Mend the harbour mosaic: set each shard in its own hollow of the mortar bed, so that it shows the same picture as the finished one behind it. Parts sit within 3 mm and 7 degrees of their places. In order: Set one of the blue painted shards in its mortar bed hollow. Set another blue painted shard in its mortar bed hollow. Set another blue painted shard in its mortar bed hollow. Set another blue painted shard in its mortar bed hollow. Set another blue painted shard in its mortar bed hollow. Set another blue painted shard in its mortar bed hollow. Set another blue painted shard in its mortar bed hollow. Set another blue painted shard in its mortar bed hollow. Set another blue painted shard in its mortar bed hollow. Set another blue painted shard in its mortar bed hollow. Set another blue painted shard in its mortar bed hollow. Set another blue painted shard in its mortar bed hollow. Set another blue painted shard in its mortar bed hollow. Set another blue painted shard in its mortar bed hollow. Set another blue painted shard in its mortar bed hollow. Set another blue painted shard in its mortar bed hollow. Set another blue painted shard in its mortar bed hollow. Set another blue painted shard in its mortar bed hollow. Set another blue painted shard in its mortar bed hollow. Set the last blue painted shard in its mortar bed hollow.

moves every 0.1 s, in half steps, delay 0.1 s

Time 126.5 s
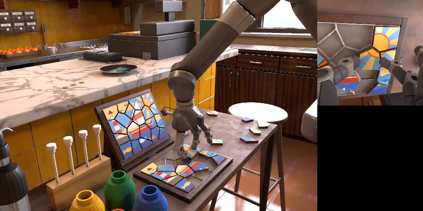C519 R522616466510599512563484576040t500466676i530597676m500530678r470594676e584480440

Rt500498500m500502500
Rt500497500m500504500
Rt500497500m500504500
Rt500498500i500503498m500504500r500504498
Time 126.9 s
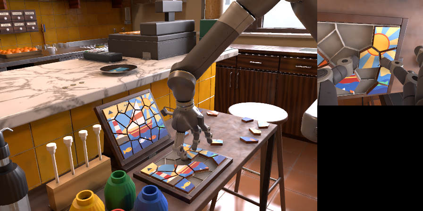C519 R522616466510599512563484576045t500463676i530597676m500533678r470594676e584480440

Ri500513492r500513493
Ri500517490m500502500r500517491
Ri500518488r500520488
Rt500499500i500515489
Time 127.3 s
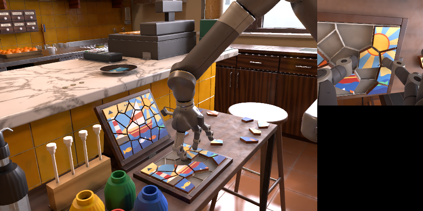C519 R522616466510599512563484576050t500462676i530611668m500536678r470608669e584480440

Ri500510492r500511492
Ri500507494r500508494
R500498502r500506495
R500492502
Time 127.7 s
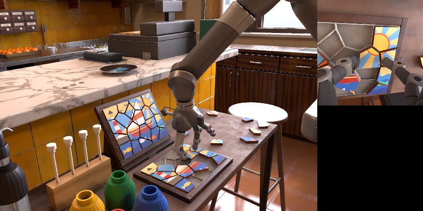C519 R522616466510599512563484576051t500462676i530623658m500536678r470622659e584480440

R500486500
R502482500r500501499
R502482506t500496500m500504500
R506484523t500493500m500507500
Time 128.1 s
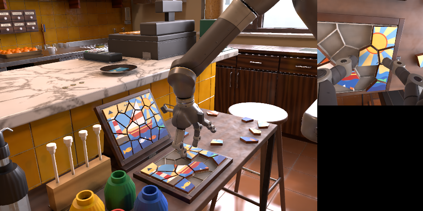C519 R522613467510599512563484576051t500462676i530624657m500536678r470624657e585478440

R511484541498498502500
R517488563498496502500
R528494584498496502500
R536498605496496502500
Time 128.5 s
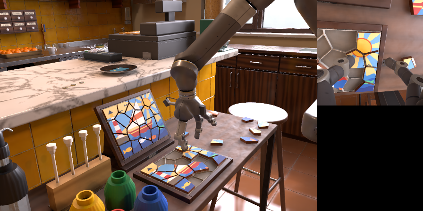C519 R525610478509599511562486577063t500455676i530624657m500542678r470624657e588476445

R545498620496496502500e515484573
R550500628498494504500
R552500630496494504500
R552498628496496504500
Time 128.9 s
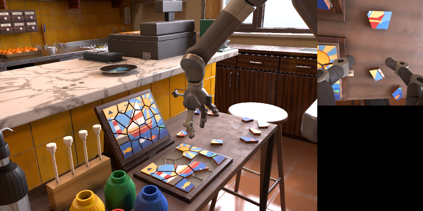C519 R536610507506600508559490580064t500455676i530624657m500543678r470624657e592472464

R550498630496496504500
R548500630496494502500
R544500632498494502500
R538502633498496504500
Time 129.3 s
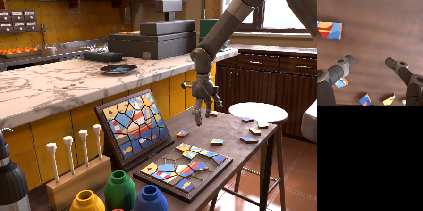C519 R546610533504600505556494583064t500455676i530624657m500543678r470624657e594472477

R532504635496496504500
R522510636496494502500
R510514631498494502500
R497518616498496502500
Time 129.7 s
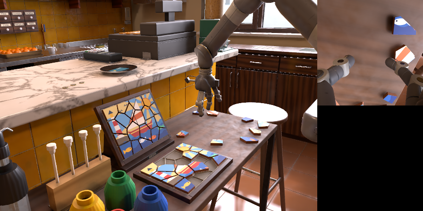C519 R552612562502600502552498585064t500455676i530624657m500543678r470624657e595479495

R489520597498496504500
R485514571
R486504547
R490500525
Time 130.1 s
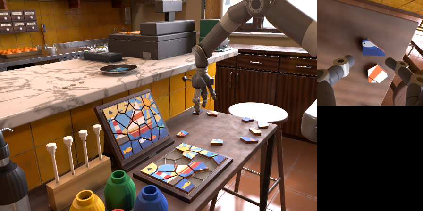C519 R550615581500600500550500586064t500455676i530624657m500543678r470624657e593492510

R495502510
hold
hold
hold
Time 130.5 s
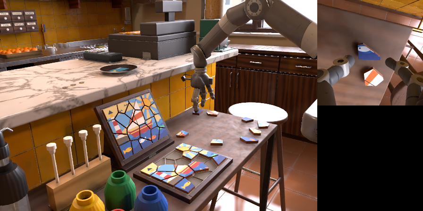C519 R549615584500600500550500586064t500455676i530624657m500543678r470624657e593494512

hold
R498504500
R498510498
R498516498
R500518498
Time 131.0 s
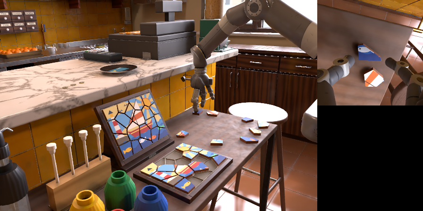C519 R549617583500600500550500586064t500455676i530624657m500543678r470624657e592495512

R500518500
R500518500t500504500m500496500
R500514500t500503500i500499501r500499501
R500508500t500503500i500501500m500497500r500501500
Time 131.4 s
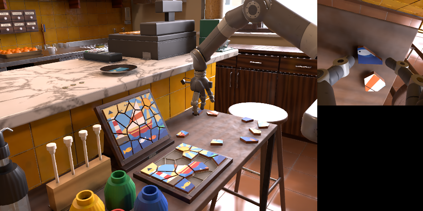C519 R549620583500600500550500586063t500455676i530624657m500542678r470624657e592496513

Rt500503500i500500501m500497500r500500501
Rt500506499i500495504m500492499r500495505
Rt500507499i500492507m500490498r500493506
Rt500508499i500492506m500490498r500490508
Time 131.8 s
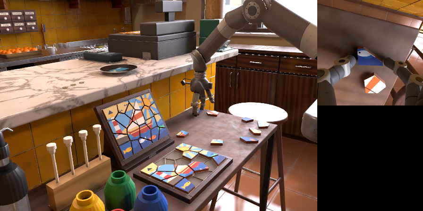C519 R549621583500600500550500586053t500459676i530622660m500536677r470622660e591497513

Rt500508499i500492506m500492499r500491507
Ri500492506r500494504
Ri500492505r500497502
Rt500508499i500492505m500492499
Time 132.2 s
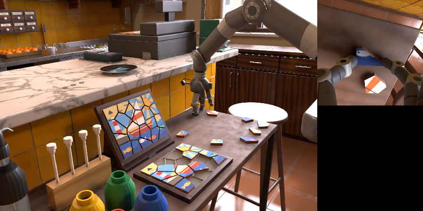C519 R549621583500600500550500586049t500461675i530612667m500534677r470608670e591497513

R502496502i500492505r500501499
R502484502i500492505
R500472500i500492504m500491498
R502468498
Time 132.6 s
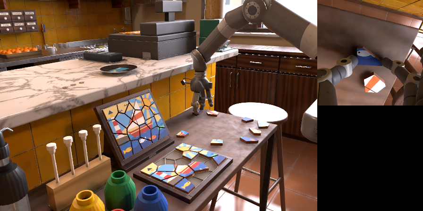C519 R549619584500600500550500586049t500462676i530602673m500535678r470603673e592495512

R511476491
R522488480t500506499i500496502m500490498
R535492465
R548488447
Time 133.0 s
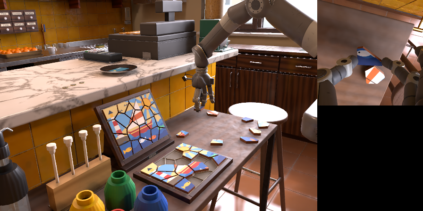C519 R551615581500600501550500586049t500462676i530597675m500535678r470603674e594491510

R558480426
R562476402500500498500
R555480386500502498500
R544490375500502498500
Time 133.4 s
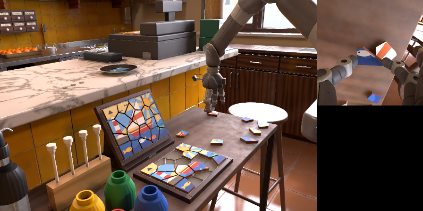C519 R565611562500600501551499586049t500462676i530595677m500535678r470603674e603474496

R528498370500504496500
R512502367500504496500
R496502365500504498500
R484500366500504498500
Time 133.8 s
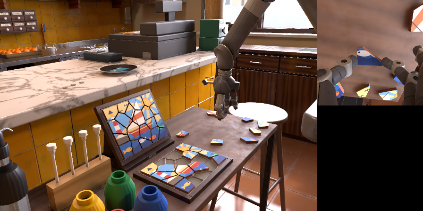C519 R569610537501600503553497585049t500462676i530595677m500535678r470603674e607466483

R474498368502504498500
R464500371502504498500
R458500372500504498500
R451500376500504498500
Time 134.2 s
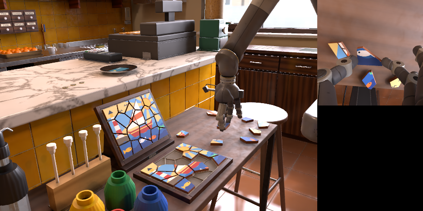C519 R563610505502600505556495583049t500462676i530595677m500535678r470603674e608462464

R447500376500506498500
R443500377500506498500
R441500381500504498500
R439502381500504498500
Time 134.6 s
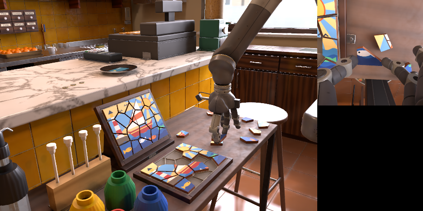C519 R552610481504600506559493581049t500462676i530595677m500535678r470603674e605463454

R435504383500504500500
R437506385500504500500
R444506393500504500500e471524458
R453506408
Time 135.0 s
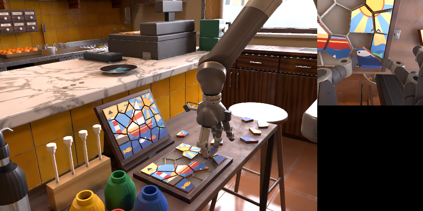C519 R537611452505600507561491578049t500462676i530595677m500535678r470603674e597469439

R467506427498502502500
R484506447
R496506468500502500500
R501504486
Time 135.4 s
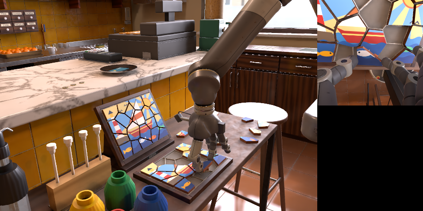C519 R531613437506600507563491577049t500462676i530595677m500534678r470603674e595472434

hold
R502500500
hold
hold
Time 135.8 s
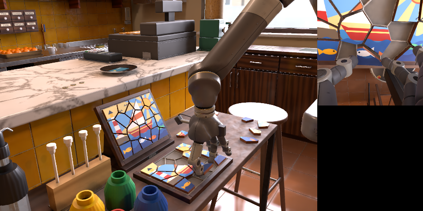C519 R531613436506600507563491577049t500462676i530595677m500535678r470603674e595472433

hold
R498502502
R498506500
R498510500
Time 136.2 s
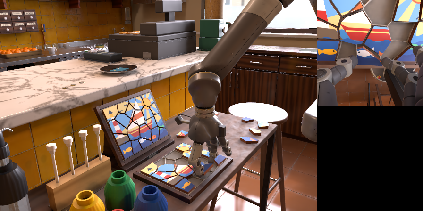C519 R531613436506600507563491577049t500462676i530595677m500535678r470603674e595472434

R498512500
R500512500
R500510500
R500506500
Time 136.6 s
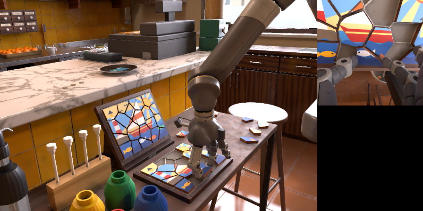C519 R530616436506600507563491577049t500462676i530595677m500535678r470603674e593474433

R500504500t500504499m500492498r500504497
Rt500501500m500497500r500502499
Rt500499500m500501500r500501500
Rt500498500m500502500
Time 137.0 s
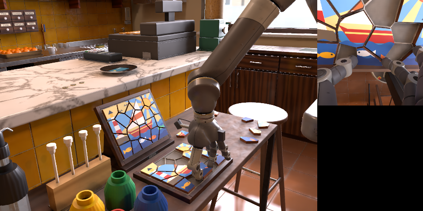C519 R530617436506600507563491577050t500462676i530595677m500535678r470602674e592474433

Rt500497500m500503500
Rt500496500m500503500r500499500
Rt500498500i500511494m500504500r500508495
Ri500517491r500514490
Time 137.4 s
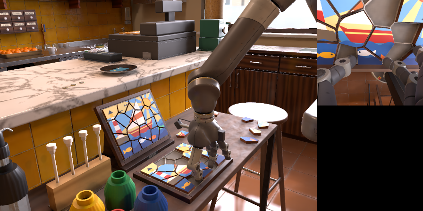C519 R530617436506600507563491577056t500459676i530595677m500538678r470602674e592474433

Rt500499500i500519489r500518487
Ri500516489r500511492
Ri500512491
Ri500510492r500505495
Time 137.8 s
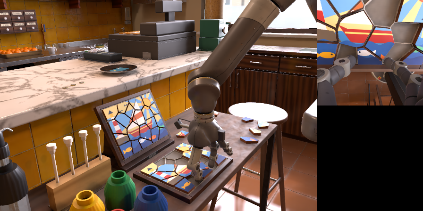C519 R530617436506600507563491577059t500458676i530616664m500540678r470618663e592474433

Rr500506495
Ri500503497
R500492500
R502484500i500501499
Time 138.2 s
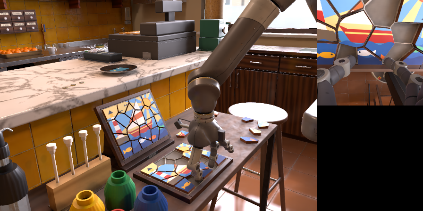C519 R530617436506600507563491577059t500458676i530623659m500540678r470625657e592474433

R502480502i500504496
R502480506500498500500t500498500i500504496m500502500
R504482520
R509482539500498500500i500504496
